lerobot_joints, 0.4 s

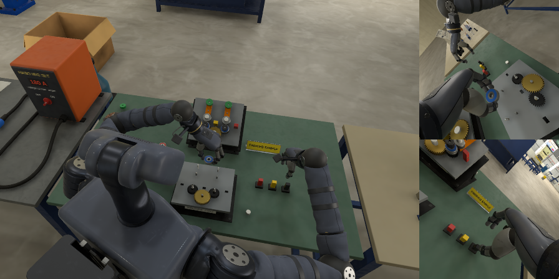R joints 53 48 -38 105 63 -80 10, 570 -225 134, 0 0 -100, 87 50 0, 48, tips 15 15 124, 24 78 126, 6 78 125, -10 40 65, -21 39 59. L joints 66 36 -53 121 81 -82 3, 422 36 168, 0 0 -100, -28 96 0, 29, tips 16 -24 124, 24 -68 125, 7 -68 125, -10 -43 56, -22 -42 51. Torso joints 670. Base. Camera -102 -259 938, 58 33 -74, 53 -85 4
{"right_j1.pos": 53.3, "right_j2.pos": 47.8, "right_j3.pos": -38.1, "right_j4.pos": 105.0, "right_j5.pos": 63.5, "right_j6.pos": -80.3, "right_j7.pos": 10.5, "right_grip.pos": 50, "right_thumb_x.pos": 15.3, "right_thumb_y.pos": 15.4, "right_thumb_z.pos": 124.3, "right_index_x.pos": 24.2, "right_index_y.pos": 78.4, "right_index_z.pos": 125.7, "right_middle_x.pos": 6.4, "right_middle_y.pos": 78.4, "right_middle_z.pos": 125.1, "right_ring_x.pos": -9.8, "right_ring_y.pos": 39.7, "right_ring_z.pos": 65.5, "right_little_x.pos": -21.4, "right_little_y.pos": 39.3, "right_little_z.pos": 59.4, "left_j1.pos": 65.9, "left_j2.pos": 35.5, "left_j3.pos": -53.3, "left_j4.pos": 121.1, "left_j5.pos": 81.1, "left_j6.pos": -81.6, "left_j7.pos": 3.1, "left_grip.pos": 30, "left_thumb_x.pos": 15.7, "left_thumb_y.pos": -24.2, "left_thumb_z.pos": 124.5, "left_index_x.pos": 24.2, "left_index_y.pos": -68.3, "left_index_z.pos": 125.1, "left_middle_x.pos": 6.5, "left_middle_y.pos": -68.2, "left_middle_z.pos": 124.7, "left_ring_x.pos": -10.1, "left_ring_y.pos": -43.1, "left_ring_z.pos": 55.8, "left_little_x.pos": -21.9, "left_little_y.pos": -41.6, "left_little_z.pos": 50.7, "t1.pos": 669.9, "forward.pos": 0.0, "left.pos": 0.0, "turn_left.pos": 0.0}

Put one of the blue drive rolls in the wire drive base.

{"right_j1.pos": 53.3, "right_j2.pos": 47.7, "right_j3.pos": -38.1, "right_j4.pos": 105.1, "right_j5.pos": 63.4, "right_j6.pos": -80.4, "right_j7.pos": 10.5, "right_grip.pos": 50, "right_thumb_x.pos": 15.4, "right_thumb_y.pos": 14.7, "right_thumb_z.pos": 124.3, "right_index_x.pos": 23.4, "right_index_y.pos": 78.8, "right_index_z.pos": 124.8, "right_middle_x.pos": 6.4, "right_middle_y.pos": 78.5, "right_middle_z.pos": 125.0, "right_ring_x.pos": -9.9, "right_ring_y.pos": 39.9, "right_ring_z.pos": 65.1, "right_little_x.pos": -21.3, "right_little_y.pos": 39.2, "right_little_z.pos": 59.1, "left_j1.pos": 63.8, "left_j2.pos": 27.4, "left_j3.pos": -59.6, "left_j4.pos": 125.7, "left_j5.pos": 74.6, "left_j6.pos": -80.1, "left_j7.pos": 7.8, "left_grip.pos": 15, "left_thumb_x.pos": 17.2, "left_thumb_y.pos": -43.0, "left_thumb_z.pos": 119.8, "left_index_x.pos": 22.8, "left_index_y.pos": -58.5, "left_index_z.pos": 122.4, "left_middle_x.pos": 5.5, "left_middle_y.pos": -60.6, "left_middle_z.pos": 122.3, "left_ring_x.pos": -10.2, "left_ring_y.pos": -43.3, "left_ring_z.pos": 55.6, "left_little_x.pos": -21.5, "left_little_y.pos": -41.6, "left_little_z.pos": 50.7, "t1.pos": 669.9, "forward.pos": 0.0, "left.pos": 0.0, "turn_left.pos": 0.0}
